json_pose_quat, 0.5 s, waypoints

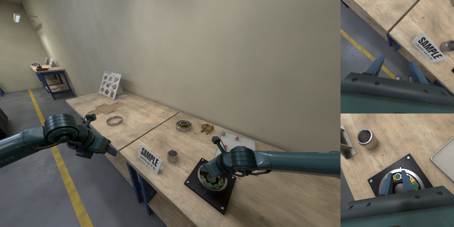R 442 -168 55, 47 26 -84, 49 -87 0, 24. L 455 257 149, 43 -9 -90, -18 -98 1, 68. Base. Head -1 29. Camera 120 -2 516, 87 -2 -49, -2 -100 0
{"right": {"position": [0.442, -0.168, 0.055], "rotation": [0.070, -0.929, -0.241, -0.273], "gripper": 0.024}, "left": {"position": [0.455, 0.257, 0.149], "rotation": [0.024, 0.970, -0.089, 0.224], "gripper": 0.068}, "base": [0.000, 0.000, 0.000], "head": [-0.020, 0.514]}

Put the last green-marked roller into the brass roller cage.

{"right": {"position": [0.481, -0.198, 0.082], "rotation": [0.063, -0.934, -0.217, -0.275]}}
